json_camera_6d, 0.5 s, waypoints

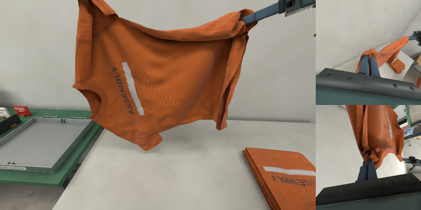R 252 -237 362, -72 4 69, -62 39 -68, 4. L -217 -306 346, 68 6 73, 66 37 -65, 5. Base. Head 3 30. Camera 1411, 0 -87 -50
{"right": {"position": [0.252, -0.237, 0.362], "rotation": [0.295, 0.921, 0.253, -0.624, 0.386, -0.679], "gripper": 0.004}, "left": {"position": [-0.217, -0.306, 0.346], "rotation": [0.311, -0.926, -0.214, 0.661, 0.372, -0.652], "gripper": 0.005}, "base": [0.000, 0.000, 0.000], "head": [0.053, 0.523]}

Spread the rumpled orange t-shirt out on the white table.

{"right": {"position": [0.252, -0.237, 0.362], "rotation": [0.294, 0.921, 0.254, -0.624, 0.387, -0.679], "gripper": 0.000}, "left": {"position": [-0.217, -0.307, 0.346], "rotation": [0.311, -0.926, -0.215, 0.660, 0.373, -0.652], "gripper": 0.000}, "base": [0.000, 0.000, 0.000], "head": [0.053, 0.523]}
